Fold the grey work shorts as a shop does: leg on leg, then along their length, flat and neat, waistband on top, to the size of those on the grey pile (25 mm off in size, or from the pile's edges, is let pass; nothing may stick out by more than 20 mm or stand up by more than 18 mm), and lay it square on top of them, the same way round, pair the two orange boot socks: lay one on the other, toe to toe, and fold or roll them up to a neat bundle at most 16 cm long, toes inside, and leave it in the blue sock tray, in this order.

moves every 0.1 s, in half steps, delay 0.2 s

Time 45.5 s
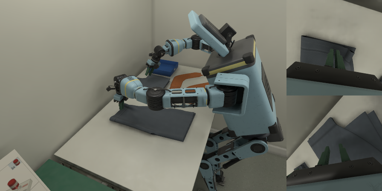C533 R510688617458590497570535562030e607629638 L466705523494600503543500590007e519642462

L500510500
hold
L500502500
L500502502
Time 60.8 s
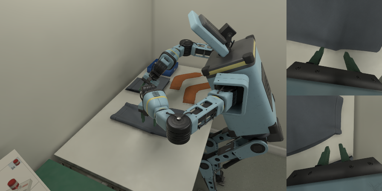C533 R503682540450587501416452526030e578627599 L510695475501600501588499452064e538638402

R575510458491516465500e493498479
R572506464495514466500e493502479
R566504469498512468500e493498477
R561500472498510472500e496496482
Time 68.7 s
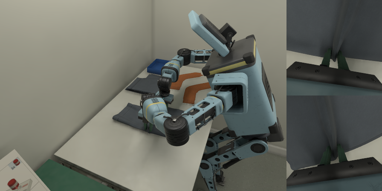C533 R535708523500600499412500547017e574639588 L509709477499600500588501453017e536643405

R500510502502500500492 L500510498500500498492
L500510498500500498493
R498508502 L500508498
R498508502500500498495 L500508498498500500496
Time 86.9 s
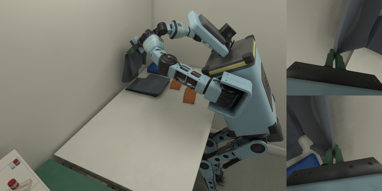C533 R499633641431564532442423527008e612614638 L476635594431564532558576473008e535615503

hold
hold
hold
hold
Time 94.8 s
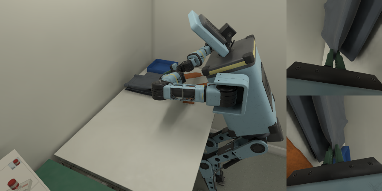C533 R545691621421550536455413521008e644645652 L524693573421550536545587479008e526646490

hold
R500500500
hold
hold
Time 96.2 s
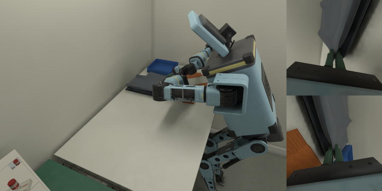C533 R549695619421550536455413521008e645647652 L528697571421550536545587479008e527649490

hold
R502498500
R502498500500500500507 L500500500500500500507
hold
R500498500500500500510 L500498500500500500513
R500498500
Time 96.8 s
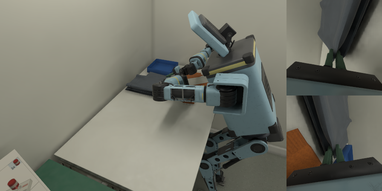C533 R550695619421550536455413521015e645647652 L528697571421550536545587479015e527649490

R502498500500500498500 L502500500
R506496497 L508498497500500498500
R511494494497500496500 L513496494497502496500
R519494491497500496500 L519494491497500494500
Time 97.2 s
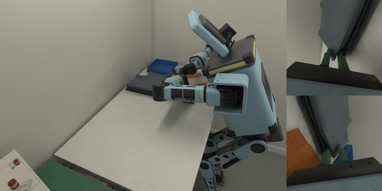C533 R550695619422551536454414521022e646647652 L528697571422550536546586479022e527649490

R523494489499500496503 L523492489497500494503
R527492488497500494500 L527492488497500494500
R525490489497500492504 L525490489497500492500
R523486489497500490500e506484503 L525488491497500492500
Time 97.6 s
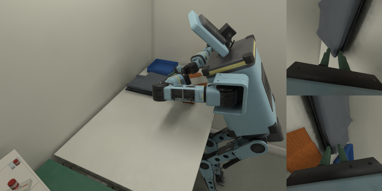C533 R555693617423554535451416523025e648645652 L533695569424554535549584477025e527649490

R521484491495500491500e504478501 L519484489495500491500
R515480494494500487500 L515482492494500487500
R509478495492500483500 L509476495494500483503e496480497
R505472495491500479500 L508472497491500481500
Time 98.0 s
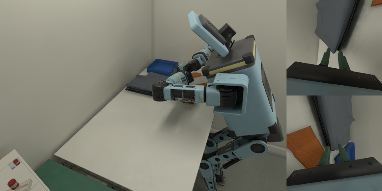C533 R559690615428561533445421525027e649641653 L537692567428561534556579474025e526648489

R506468497491500479504 L508468497491500479503
R504464497491500481500 L506466499491500479500
R502464500491500481500 L504464499491500481500
R502478500 L502476500494500489500
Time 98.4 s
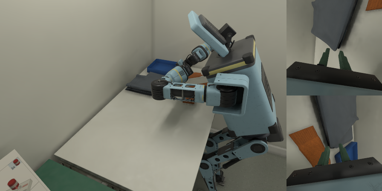C533 R560683614438573529434431530031e648635653 L539685566439573529566568469030e525644488

R500492500497500496500
hold
hold
R490500501 L488500504
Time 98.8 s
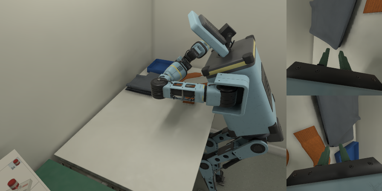C533 R561680614442577527430436532031e648633653 L539682566442577527570564468030e525642488

R476498505500500500495 L475498509500498502495
R457498508500500498500 L458496516
R441498512500502498496 L443496524501500504495
R431498515500502498500e448494491 L433496527
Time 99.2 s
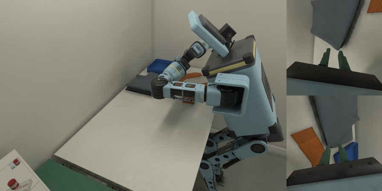C533 R556680615442577526430436532026e644633652 L534681568441576527569565468025e525642487

R429498516500500498496e452490490 L433496527503502504496
R429498516 L433494527503502504500
R431500515498500498496 L433496527503500504496
R430502518498502498500 L433498529503500506500
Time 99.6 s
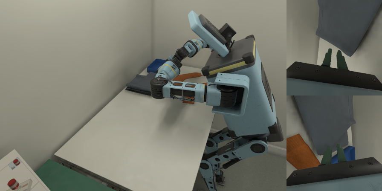C533 R540679618443578527429437532018e633632650 L520681574439575528567567468018e524640486

R430500520500502500497 L435498529e501490504
R430500520e451498480 L435498527503502504500
R432500519500500500500e455496480 L435498527503500504496
R432502519e455500478 L435504527503500504500
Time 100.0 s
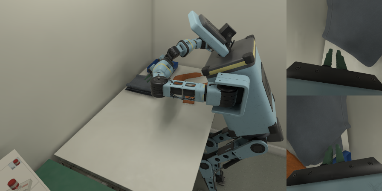C533 R525680622445579527429439534011e622632646 L505681580437572529565569469014e524639488

R430508520e454504476 L437508527
R432514521 L439514526503500504500
R432514521500500502497 L439516526
R434520521 L441522524
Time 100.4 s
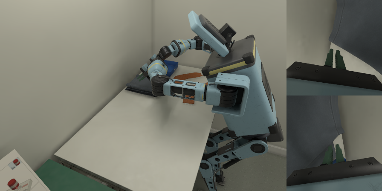C533 R510681627445579526429439534011e612633641 L491682586435570530564571470009e526640492

R434522521 L439522524503502504503
R434522521 L443524524503502504503
R440522520 L449524523501500504495
R456516516 L462518519500500502500
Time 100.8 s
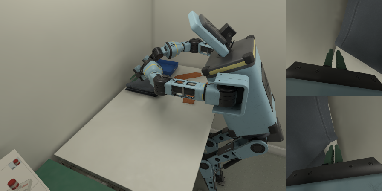C533 R496686631445579526429439534006e601636633 L478688591434569531562572471012e530643499

R473510510 L478512513
R488504504 L489506506
hold
R500500500
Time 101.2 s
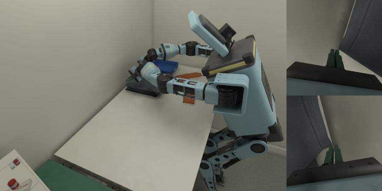C533 R489688634444579526429439534006e596639628 L472691594434568530562573470003e535644505

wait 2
R500502500 L500502500
R500506500 L500504500
R498508500 L502508502
R498510500 L502510502
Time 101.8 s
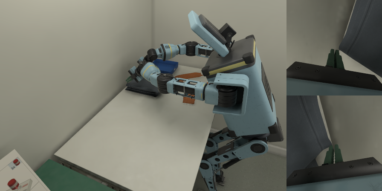C533 R489688634444579526429438534006e596639628 L472691594434568531562573471003e535645505

R500512500 L500510500
R500512500e498498498 L500510498
R500512500 L500510500
R500512500 L500510500
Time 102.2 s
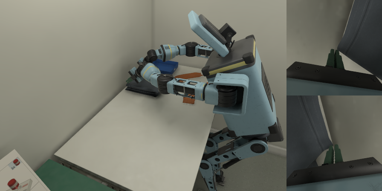C533 R489691634444579526429438534006e595640627 L472693594434568531562573471003e535646505

R500512500 L500512502
R500512500 L500512500
R500512500 L500512500502500500500
R500512500 L500510500
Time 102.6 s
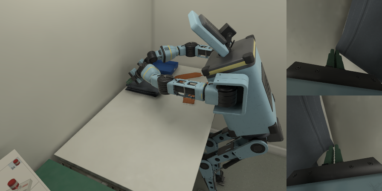C533 R488693634444579526429438534006e595640627 L472695594434568531562573471003e536647505

R500510498 L500510500
R500512500 L502510500
R500512500 L500512500
R500512500 L500512500
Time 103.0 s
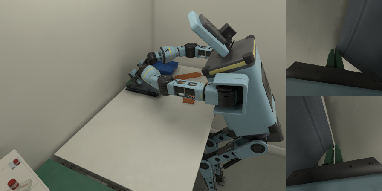C533 R488696634444579526429438534006e595642627 L472698594434568531562573471003e536648505

R500512500 L500512502
R500514500 L500510502
R500518500500500498500 L500512500
R498502500500500500500 L498500500
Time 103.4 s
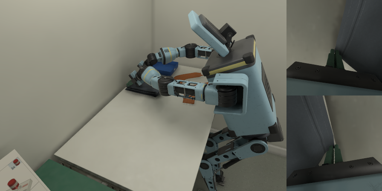C533 R489697634444578527429438534005e595643626 L472700594434568531562573471003e537650506

R500500500500500498503 L498498500
hold
hold
hold
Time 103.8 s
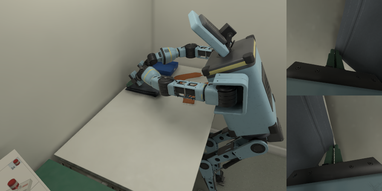C533 R489697634444579527429438534005e595642626 L472700594434568531562573471003e536650506

R498504500
hold
R500496498 L500494500
R500488498 L500484500
R500474500 L498468500500502500500
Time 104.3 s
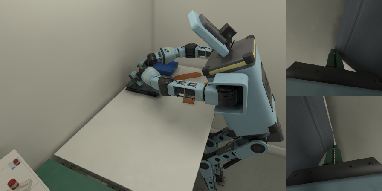C533 R489697634444579527429438534005e595642626 L472700594434568531562573471003e536649506

R500460502 L498458498
R500462502 L498462498
R502476500 L500476500
R500490500 L498488500
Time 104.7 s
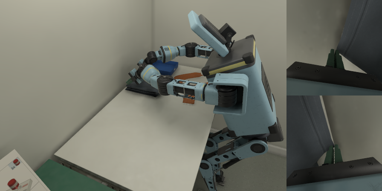C533 R488690634444579527429438534005e595639627 L472693594434568532561573471003e534646504

hold
hold
hold
R506498499499494496500 L508498497498498498500
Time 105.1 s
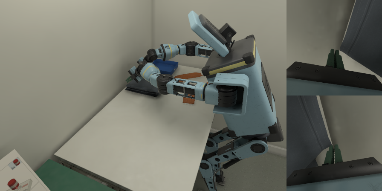C533 R489689634444579527429438534005e595639627 L472691594434568532562573471003e534645504

R514494500499490494506 L517496494497496494500
R524490501499484492500 L529490488496492488500
R532488500496476486511 L540488481496490484500
R538486499496472484500 L547488477494488483500
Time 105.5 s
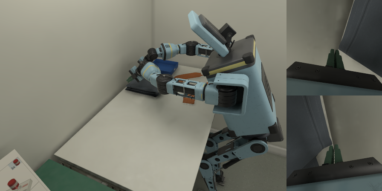C533 R492687634446581522424441529011e598638630 L475689592436572528566570472003e533644503

R540488499496470484505 L549490475493486481500
R538490501496470484500 L549492477493486479500e496484497
R538490501498470482505 L549492477493486479500
R538490499498470482500e513486510 L549494477493486479500
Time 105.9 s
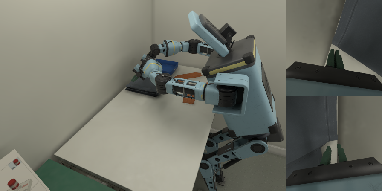C533 R500685634452587509413451512021e603636634 L485687587444581519577559475003e532642501

R536492499496470484505e509486509 L551498477493486479500
R536496501496470484500 L549498477493486479500
R536498499498470484503 L549500477493486481500
R534498497502472484500 L549502477495486480500
